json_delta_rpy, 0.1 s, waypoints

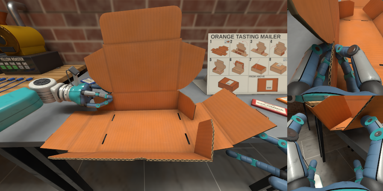R 254 -216 817, 43 90 -2, 64 -33 -69, 121, tips 0 -67 123, 62 0 124, 0 67 123, -67 0 123. L 458 126 845, 1 -99 -15, -70 -12 71, 0, tips 0 5 122, 9 0 123, 0 -8 121, -6 0 123. Base. Head 0 33. Camera 165 0 1044, 84 0 -54, 0 -100 0

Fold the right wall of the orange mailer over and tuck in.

{"right": {"position": {"x": 3.3, "y": 12.5, "z": 14.9}, "rotation": {"roll": 0.5, "pitch": -2.8, "yaw": 0.1}, "grip": 0.95, "thumb": {"thumb_x": 0.0, "thumb_y": 0.1, "thumb_z": 0.0}, "index": {"index_x": 6.2, "index_y": 0.0, "index_z": -1.6}, "middle": {"middle_x": 0.0, "middle_y": -0.1, "middle_z": 0.1}, "ring": {"ring_x": 0.3, "ring_y": 0.0, "ring_z": 0.1}}, "left": {"position": {"x": -1.5, "y": -1.2, "z": -4.1}, "rotation": {"roll": 0.7, "pitch": -0.2, "yaw": 0.0}, "thumb": {"thumb_x": 0.0, "thumb_y": -26.6, "thumb_z": -22.2}, "index": {"index_x": -37.5, "index_y": 2.0, "index_z": -35.1}, "middle": {"middle_x": -1.0, "middle_y": 28.9, "middle_z": -24.0}, "ring": {"ring_x": 35.1, "ring_y": 2.0, "ring_z": -36.1}}, "base": {"forward": -0.8, "left": 0.0, "turn_left": 0.0}, "head": {"pan": -0.1, "tilt": 0.0}}
